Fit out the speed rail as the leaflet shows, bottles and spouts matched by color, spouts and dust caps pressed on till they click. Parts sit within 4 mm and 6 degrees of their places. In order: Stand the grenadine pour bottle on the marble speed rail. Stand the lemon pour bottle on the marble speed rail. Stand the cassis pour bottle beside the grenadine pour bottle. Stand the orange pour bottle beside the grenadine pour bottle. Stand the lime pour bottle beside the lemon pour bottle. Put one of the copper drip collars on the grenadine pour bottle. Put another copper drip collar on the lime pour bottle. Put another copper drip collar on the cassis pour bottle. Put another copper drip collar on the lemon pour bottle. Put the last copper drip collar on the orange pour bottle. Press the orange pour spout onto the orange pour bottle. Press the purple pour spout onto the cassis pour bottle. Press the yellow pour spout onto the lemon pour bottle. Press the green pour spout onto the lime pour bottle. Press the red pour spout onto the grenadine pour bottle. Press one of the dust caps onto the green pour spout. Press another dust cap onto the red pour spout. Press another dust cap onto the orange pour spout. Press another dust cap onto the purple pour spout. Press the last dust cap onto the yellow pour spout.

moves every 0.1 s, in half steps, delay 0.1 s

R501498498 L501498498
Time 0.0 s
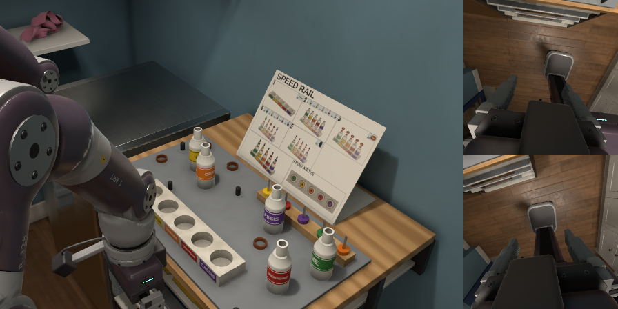C535 R465663375500600500557500418094e452554328 L419656439500600500557500418094e396552393

B502502500
B505508501
R500500500 B511515502
L498502506 B516523502
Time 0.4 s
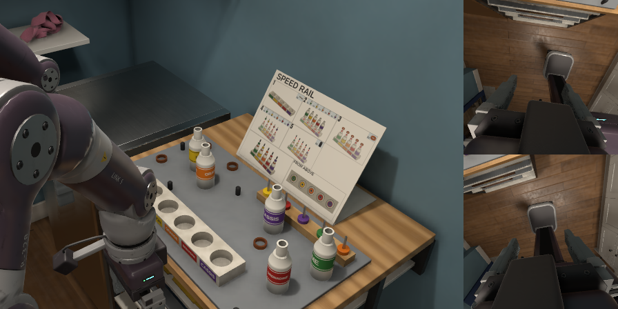C535 R465662376500600500558500418094e452554330 L419655440500600501557500418094e396552395

B521530503
B526537504
B530543505
B533547505
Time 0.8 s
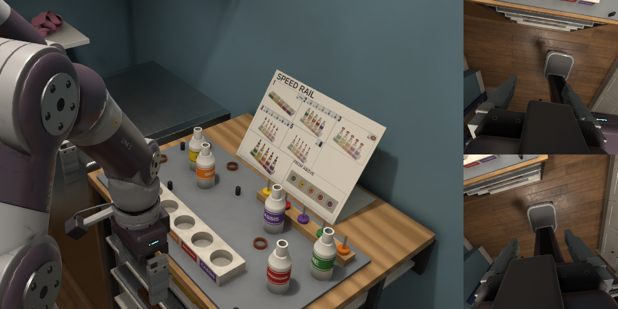C535 R465663395500600500558500419094e452554346 L418655458501600501558500419094e395552410

B536551505
B538554506
B539555506
B539556506
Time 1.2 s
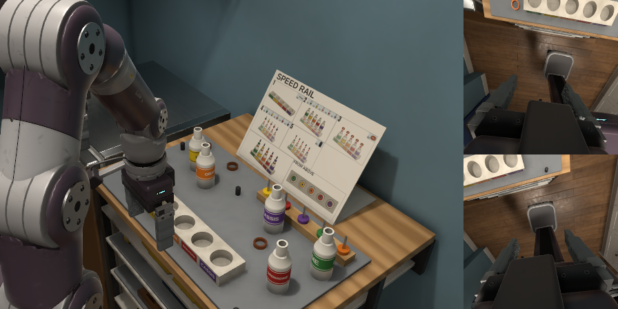C535 R464663424500600500560500420094e452554374 L416656487500600500560500420094e394552437

B539556506
B538554506
B536551505
B533547505
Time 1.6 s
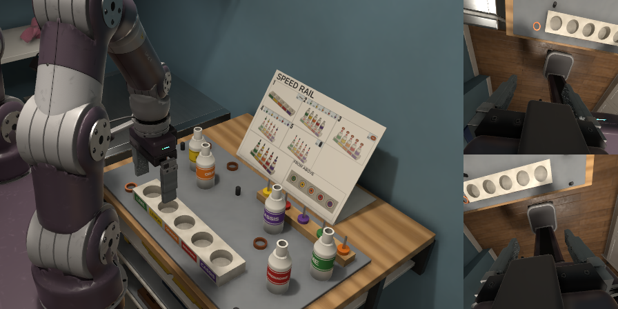C535 R462663455500600500561500421094e451554404 L413656517500600500561500421094e392552467

B530543505
B526537504
B521530503
B516523502
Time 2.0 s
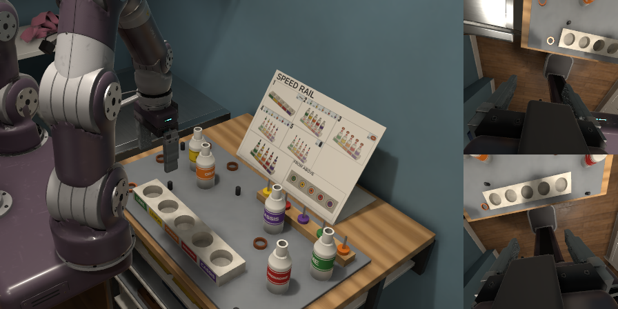C535 R461663478500600500562500422094e450554428 L411656539500600500562500422094e390552489

B511516502
B506508501
hold
hold
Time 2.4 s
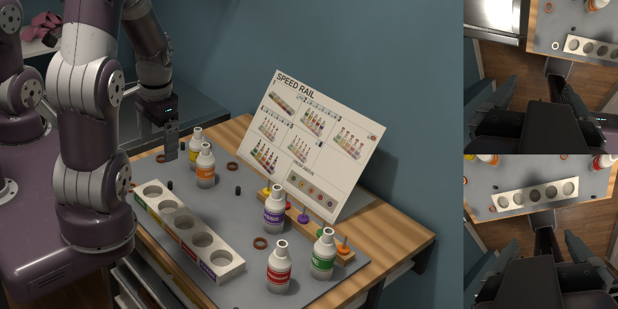C535 R460663485500600500563500422094e450554437 L410656546501600500562500422094e389552498

hold
hold
hold
hold
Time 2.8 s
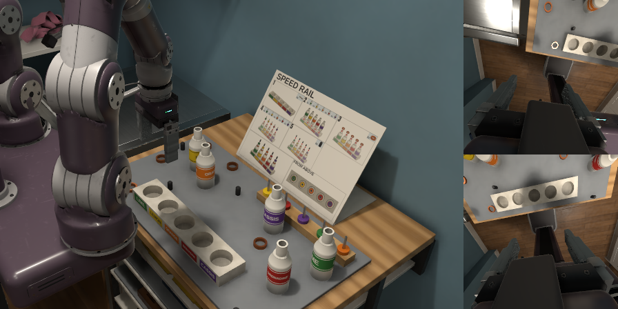C535 R460663484500600500563500422094e450554437 L410656545500600500562500422094e390552498

hold
hold
R512506491500504500460 L513506500500502500460
R529514485500508500460 L529516508500506500460
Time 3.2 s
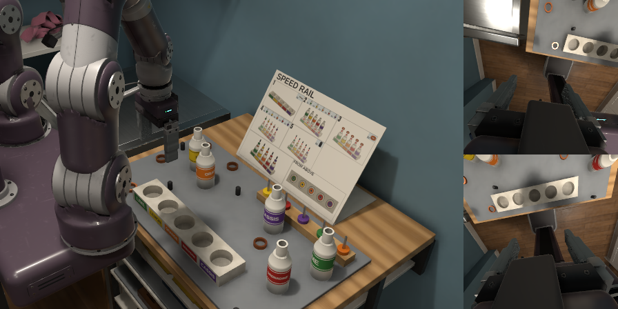C535 R460663484500600500562500422094e450554437 L410656545501600500562500422094e390552498

R553526477500512500460 L551530518500510500460
R573536469500516500485 L570542525500510500487
R585542465500516500500 L583550530
R588544461501514498500 L587552529501504498500
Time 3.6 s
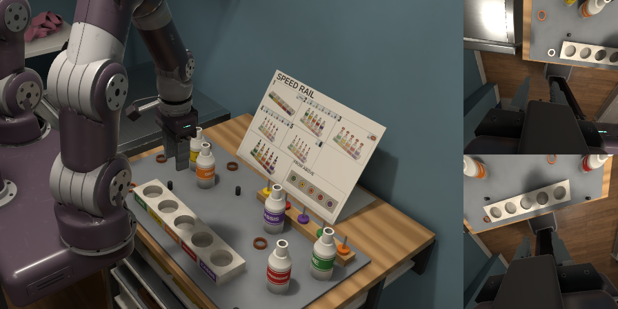C535 R473669479499600500554500416043e455556439 L422663550500600500557500418042e397554508

R586544461501512498500 L585552528501500498500
R586542461499508497500 L584552528
R587542459499506496500 L583552530503494499500
R587542459 L585550530503492499500
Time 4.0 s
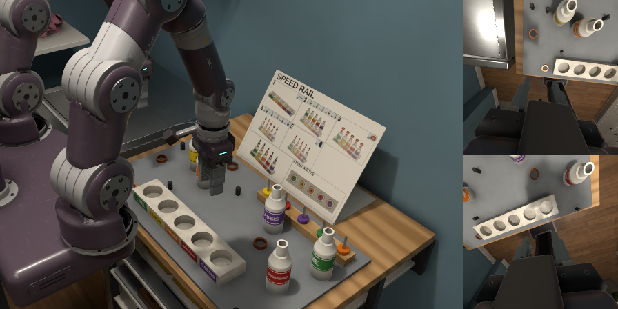C535 R492679471499600500548501412043e468561443 L441675557499600499558500418042e411564521

R587542459499502497500 L585550530501492498500
R587544459499504497500 L585552530501490498500
R586544461 L583552530503490497500
R586542461 L581550529503492497500
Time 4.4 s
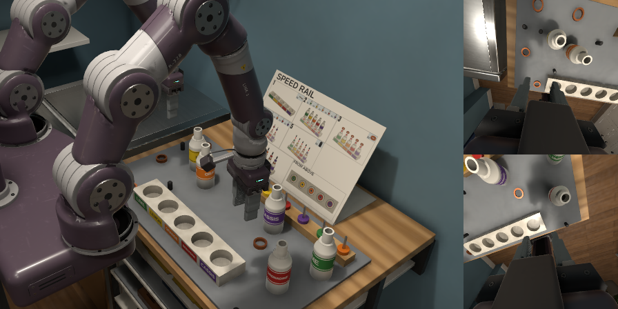C535 R511689463499600500545501411043e483569443 L460687564499600499563500423042e426577530

R579538463499504497500 L575546527501494498500
R569534467 L568540524501496498500
R549524477501504496500 L549530518
R529514485 L528518510
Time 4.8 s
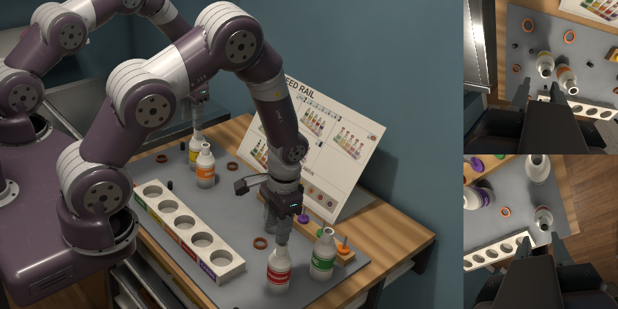C535 R527698456499600500543501410043e496578440 L476696569499600499566501425042e437592535

R512504491
L500498500
L498498499
hold
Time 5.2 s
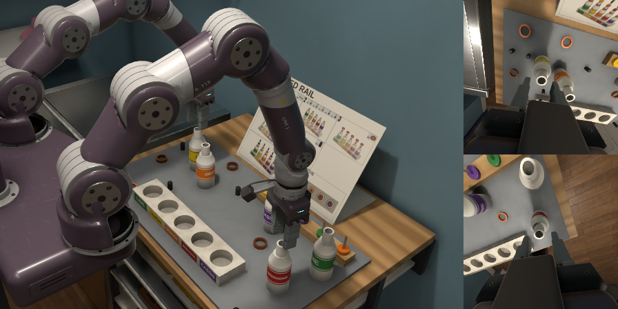C535 R530699455500600501542501409043e499580439 L478698570499600500566500425042e439596536

hold
hold
hold
R498496499 L496496499
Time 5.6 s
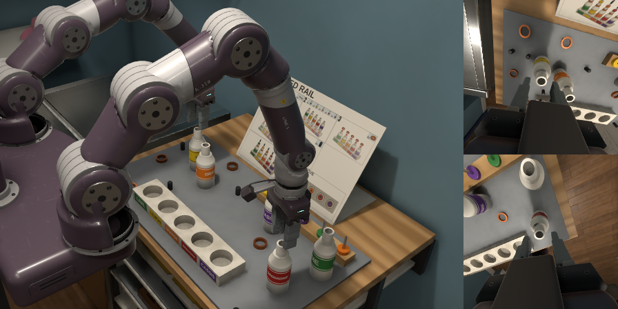C535 R530699455500600501542500409043e499580439 L479698570500600500566500425042e439596536

hold
hold
hold
R497512501
R499526504 L498498499
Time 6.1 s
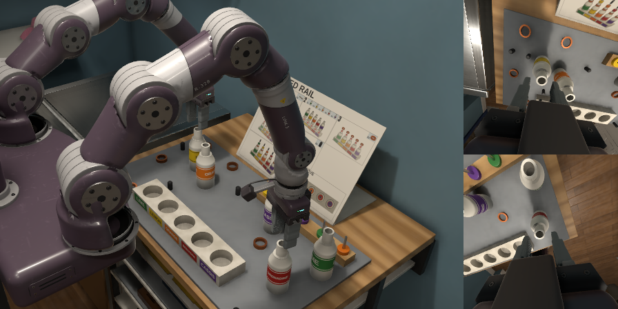C535 R530699455500600501542500409043e499580439 L478698570500600500566500425042e439595536

R499538504498498499500
R497544501
R498536499500500500500
R498520499
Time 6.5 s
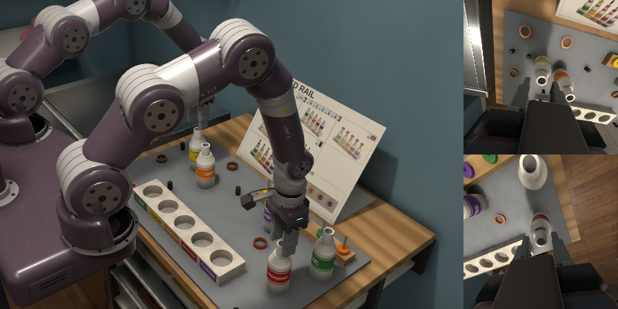C535 R530707456500600500543500410043e502586441 L479698570500600500566500425042e439595536

R498508499
hold
hold
R499496497500500500460
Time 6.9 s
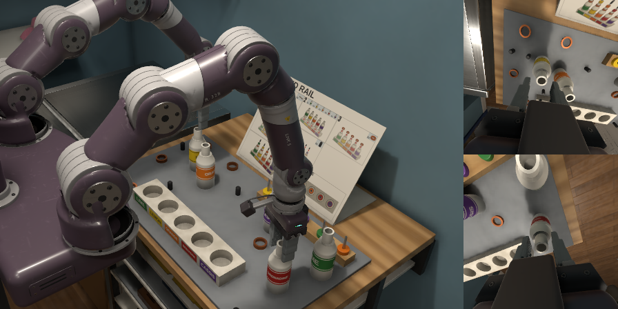C535 R530710456500600500543500410043e504588442 L478698570500600500566500425042e439595536

R499498497500500500460
R498498499500500500469
hold
R498496499
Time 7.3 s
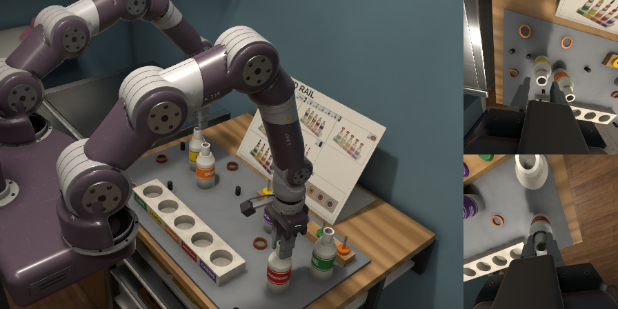C535 R530710456500600500543500410023e504588442 L479698570500600500566500425042e439595536

R498482499
R495466502
R475450517500492500500
R451442531500484500500
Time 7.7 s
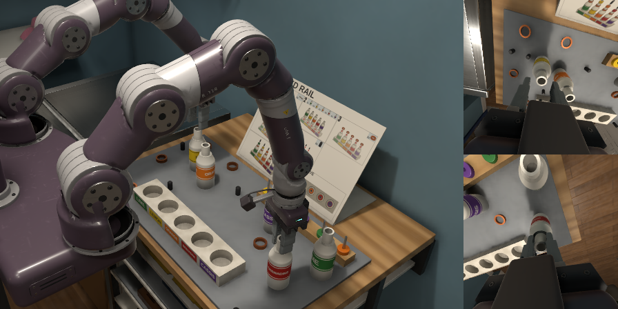C535 R529705456500600500544500410024e502585441 L479698570500600500566500425042e439595536

R431446545500478500500
R417458555499472502500
R413470560501468503500
R412478562501466503500
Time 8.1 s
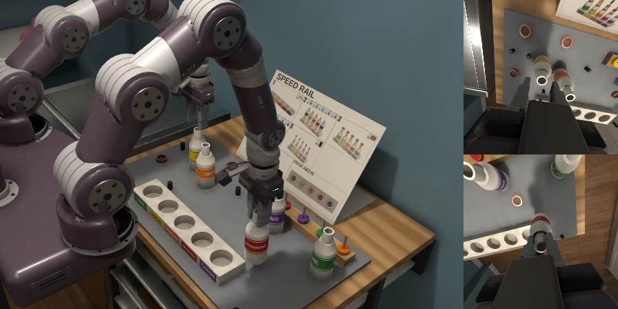C535 R514695467501600499559499420024e490575446 L478698570500600500566500425042e439595536

R410486561501466503500
R409492559501464503500
R417500555502466501500
R427508550502470501500
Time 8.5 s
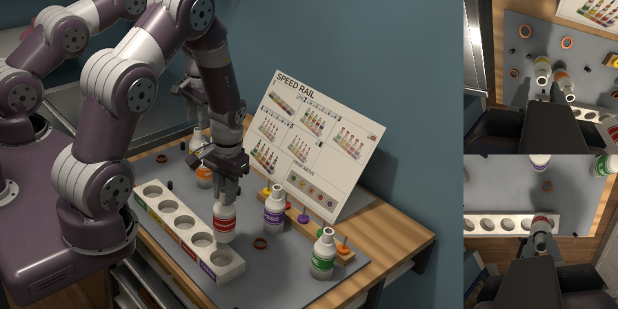C535 R495692480501600500578499438024e477572453 L478698570500600500566500425042e439596536

R448514532501478503500
R471516517501488503500
R489512507
hold
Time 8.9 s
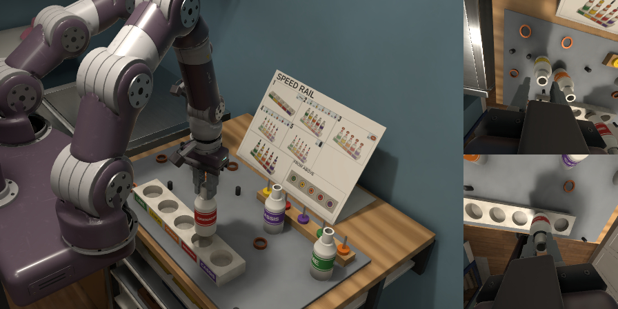C535 R486695486500600500586500449024e472574460 L478698571500600500566500425042e439596536

R499498497500500500500
hold
hold
hold
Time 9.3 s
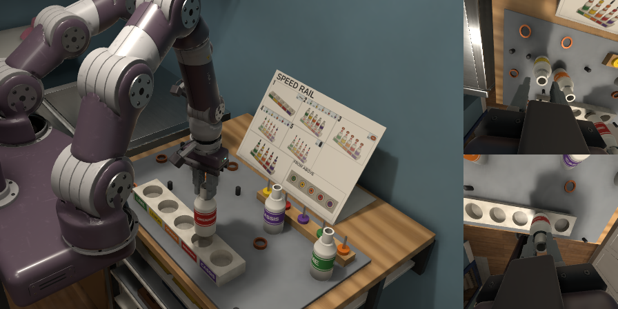C535 R486695486500600500586500449024e472574460 L478698570500600500566500425042e439595536

hold
R499500496
hold
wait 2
R496504492 L501510496
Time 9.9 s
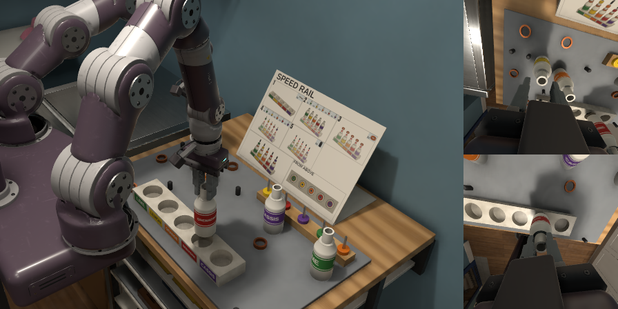C535 R486696486500600500586500449024e472574460 L478698570500600500566500425042e439595536

R492510487 L504524495
R491514484 L502536494
R493514485 L501540496
R495514490 L499534497
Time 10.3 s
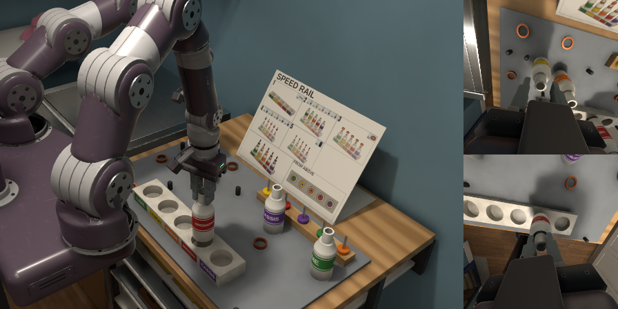C535 R485698484500600500586500449024e472575461 L479704570500600500566500425042e440599536

R498514495 L499520497501500498460
R499514497 L499508497501500498460
R499516497 L499500497500500500472
R499520497
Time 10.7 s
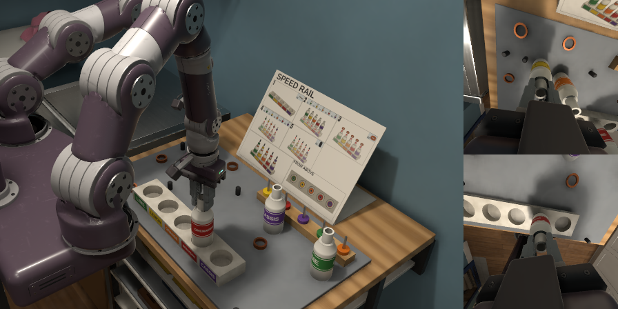C535 R484702483500600500586500449024e473577462 L479708570500600500566500425024e441603537

R498522499
R498520499
R499516497
R499510497
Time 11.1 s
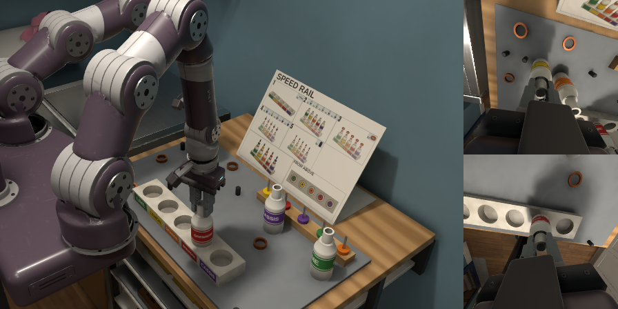C535 R484707483500600500586500449024e475581465 L479708570500600500566500425024e441603537

R499506497500500500519
hold
hold
hold
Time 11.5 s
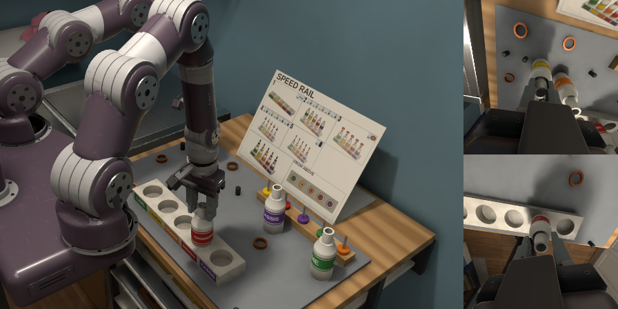C535 R484708483500600500586500449043e475583466 L479708570500600500566500425024e441603537

R500496500 L499498497
R498484499 L499484497
R499468497 L499464497
R499450497 L499432497
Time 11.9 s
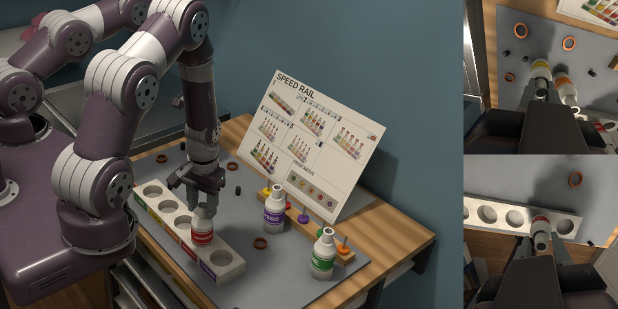C535 R484706483500600500586500449043e475582465 L479706570500600500566500425024e441602537

R504438499 L498408495
R524442509500504500500 L494394487500502500500
R546458519500510500500 L494394476500504500500
R570478529500514500500 L493400461499506502500
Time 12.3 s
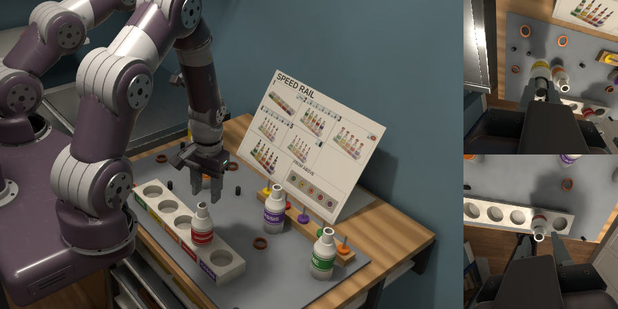C535 R488694485500600500585500447043e472574459 L478687568501600501566500425024e437589533

R586494537500516500500 L488412445499508502500
R590506539500514500500 L480434425499512502500
R590510539501514498500 L476456406497516501500
R588514538501512498500 L473482397497518501500
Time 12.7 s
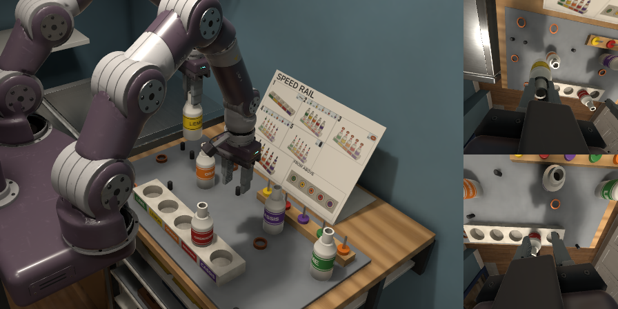C535 R506694493499600500578501438043e480578460 L475670555500600501560501420024e430574522

R588518540501510498500 L472506394497520501500
R580520537501508498500 L473526399497520501500
R570518531501508496500 L475540404497522501500
R548512521501506496500 L475552410498522499500
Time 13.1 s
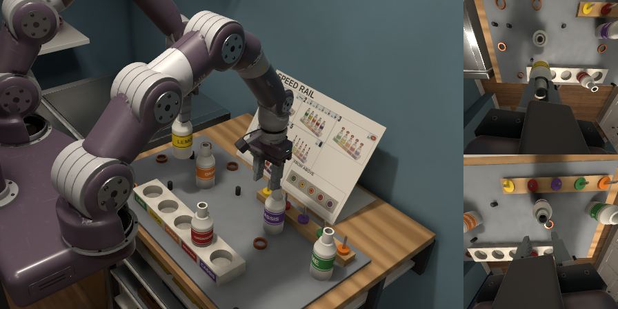C535 R525698502499600499574501432043e491590464 L470673533500600501547500412024e426567511

R529508513 L477562417500520500500
L478568431500518500500
R502500501 L483566447498514499500
L488552468498508499500
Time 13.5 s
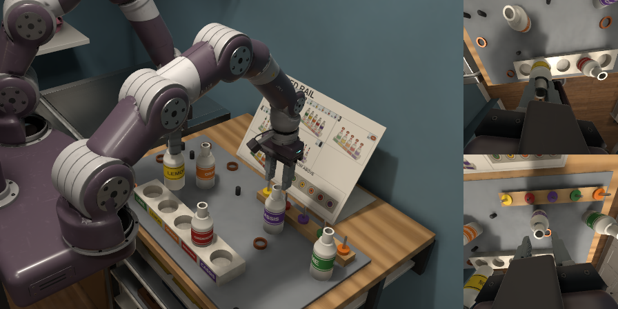C535 R530699504500600500572500431043e494596465 L466687517500600501534501406024e431570505

L495534485498504499500
L498518495
hold
hold
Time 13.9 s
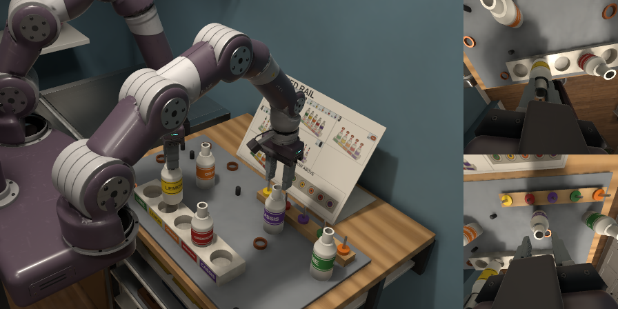C535 R531700504500600500572500431043e494596465 L465694514500600500532500405024e435574505

hold
hold
R497510501 L493504495
R497524503 L488510492
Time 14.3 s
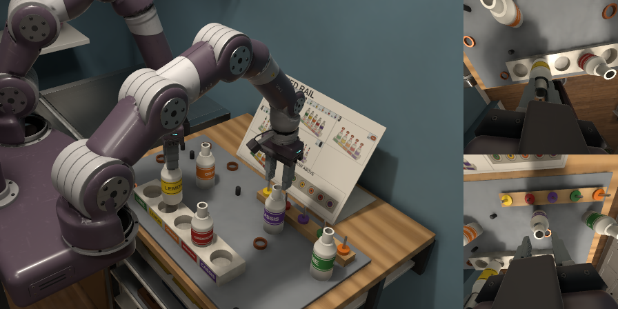C535 R530700504500600500572500431043e494596465 L465694514500600500532500405024e435574505

R497536503 L488514492
R497542501500498500500 L488514492
R498534499 L489512494
R498520499500500500460 L493512495
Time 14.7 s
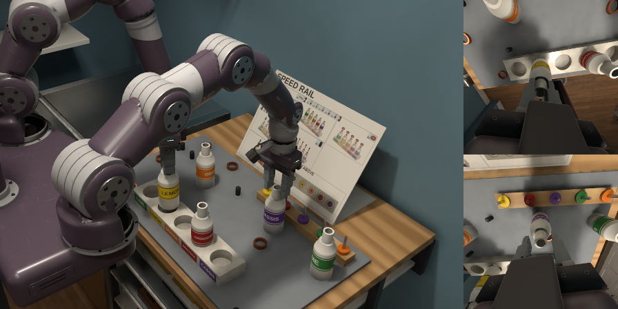C535 R530708505500600500573500431043e496601467 L462698513500600500532500405024e437576505

R498508499501500498460 L496516499
R498502499501500498462 L498518499
L498520499
L498522499
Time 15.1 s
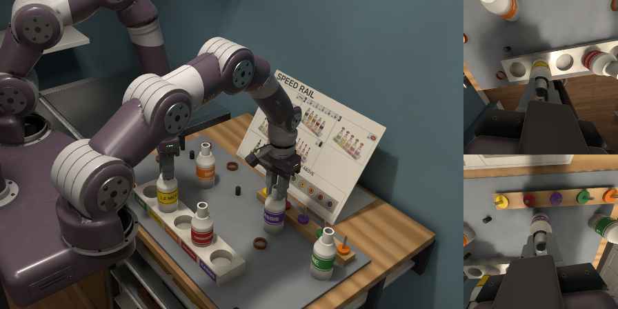C535 R530710505500600500573500431024e496603468 L462702513500600500532500405024e439579505

L498518499
Re502504501 L499514497e518512504
L499510497
L498506499500500500519
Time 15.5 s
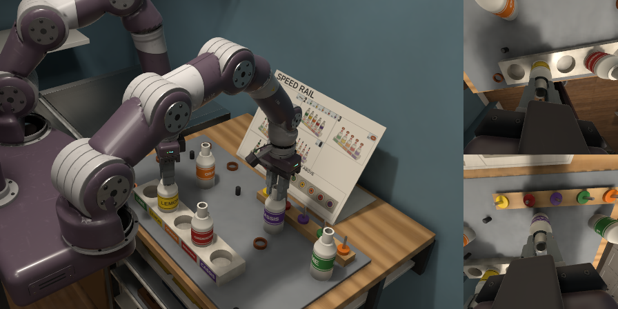C535 R530710505500600500573500431024e496604468 L462706512500600500532500405024e442582506

L498502499
hold
hold
R499498497 L500498500
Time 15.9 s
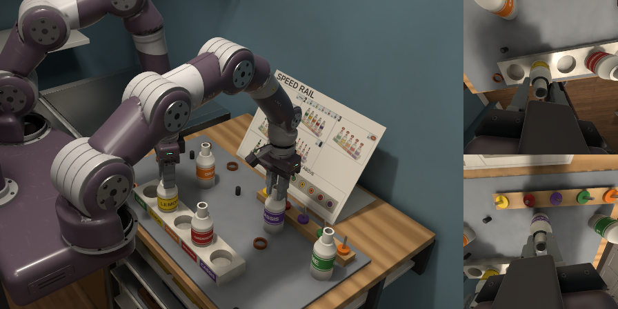C535 R530710505500600500573500431024e496604468 L462706512500600500532500405043e443583507

R499486497 L498482499
R497472497 L498466499
R484456486 L498454499
R470446470 L499448502
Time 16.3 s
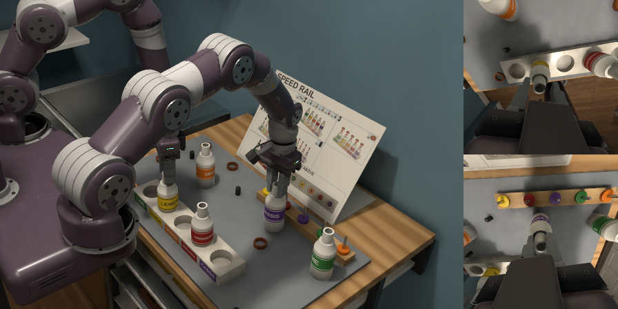C535 R530706504500600500573500431024e495601467 L462702513500600500532500405043e441580506

R454452450499502502500 L512460521502494501500
R443466435 L528476546502488501500
R436478430 L543490569499484502500
R432484429 L553500585500482500500
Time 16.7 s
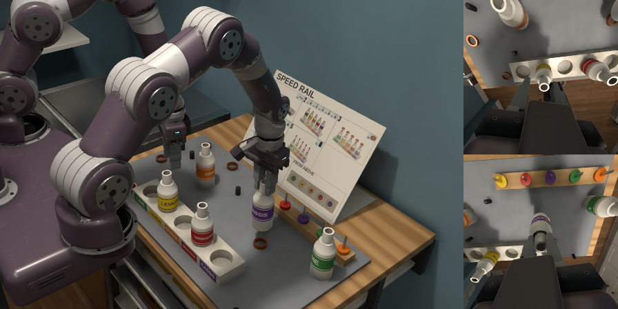C535 R520697493501600501572500431024e490587461 L467694519500600500537500407043e437575507

R433490427497502501500 L554508592500484500500
R433494427 L555510590501484498500
R437496433499502502500 L549512581503486499500
R446498442 L544512573503488499500
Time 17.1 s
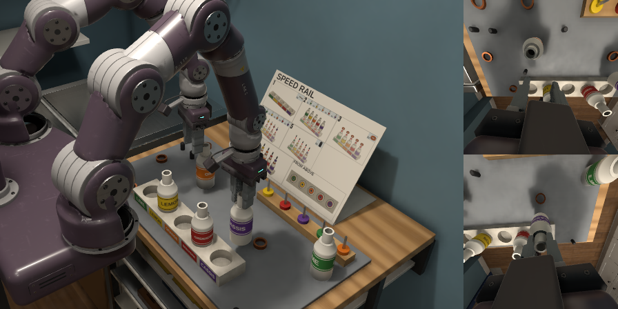C535 R506696478501600500571500430024e484577454 L479696539500600499549499413043e441583518

R462500459 L532508552503492499500
R477500475 L521506531503496499500
R488500487 L510502514
hold
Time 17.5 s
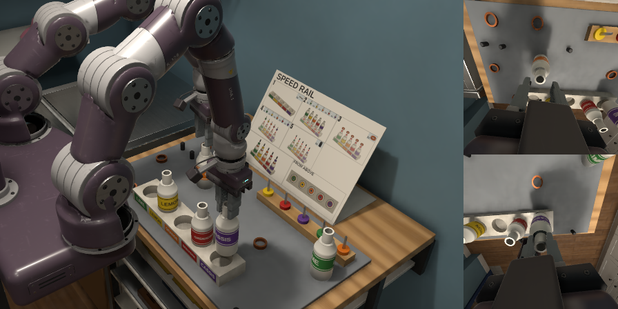C535 R499696470500600500571500430024e481573450 L485698549499600500553500415043e444591524

L498498499
hold
hold
hold
R494504494 L500510500
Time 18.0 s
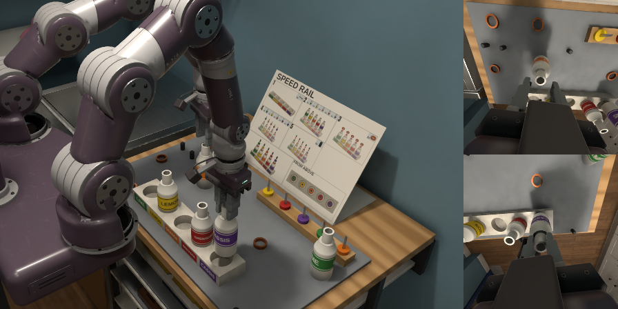C535 R499696470500600500571500430024e480573450 L485698549500600500553500415043e444591524

R489510490 L500524500
R489512490 L498538499
R489512490 L498542499
R492512493 L498534499
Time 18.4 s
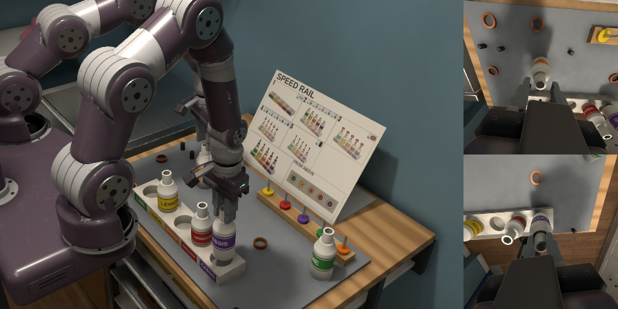C535 R497698469500600500571500430024e481574451 L486703549500600500553500415043e446595525

R495514496 L498520499501498498460
R499516497 L497508497501498498460
R499516497 L497500497500500500465
R497520497
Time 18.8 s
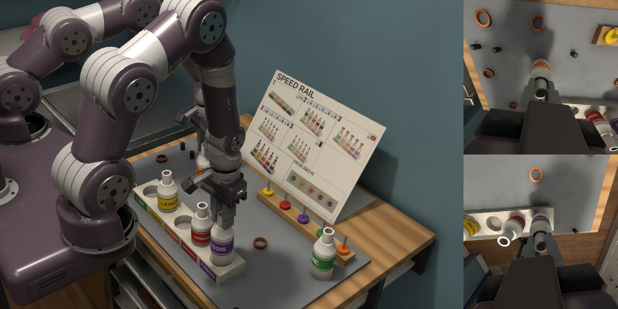C535 R497701468500600500571500430024e482577452 L486708549500600500554500416024e447598526

R498522499
R500518500
R498514499
R498510499
